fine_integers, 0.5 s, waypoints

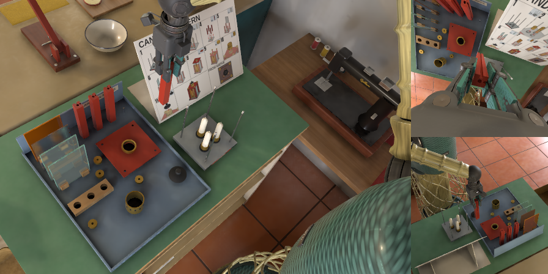R 716 -126 342, 1 0 -100, -17 -99 0, 22. Base. Camera 356 394 1056, 19 -50 -85, -79 -59 17
71601,-12551,34153,-31271,2713,-200,2166,0,0,0

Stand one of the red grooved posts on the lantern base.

54052,-14109,37675,-31424,2448,-185,1301,-10,0,-4
